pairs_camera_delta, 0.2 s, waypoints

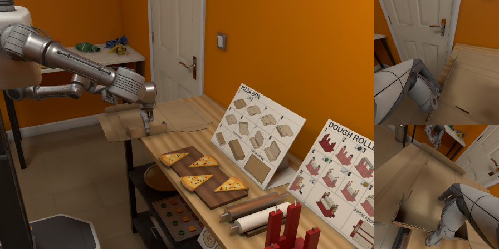R -199 16 1747, 4 95 29, -16 -28 95, 71, tips 9 -7 133, 16 114 133, 6 47 80, -11 43 71. L -387 -106 1950, 52 84 14, -42 40 -82, 0, tips 23 -48 86, 19 -51 134, 7 -47 80, -11 -43 71. Base. Camera 810, 0 -90 -44

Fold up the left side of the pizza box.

R: position x=-1 y=+8 z=+0 rotation rx=-2.2 ry=+0.0 rz=-0.1 grip=-4 thumb thumb_x=+0 thumb_y=+1 thumb_z=+0 index index_x=+2 index_y=-1 index_z=+0 middle middle_x=+1 middle_y=+0 middle_z=+0 ring ring_x=+0 ring_y=+0 ring_z=+0 | L: position x=+7 y=+16 z=-12 rotation rx=-0.2 ry=+0.2 rz=+0.1 thumb thumb_x=+0 thumb_y=+0 thumb_z=+1 index index_x=+0 index_y=+2 index_z=-1 middle middle_x=+0 middle_y=+0 middle_z=+0 ring ring_x=+0 ring_y=+0 ring_z=+0 | base forward=+0 left=+0 turn_left=+0.0
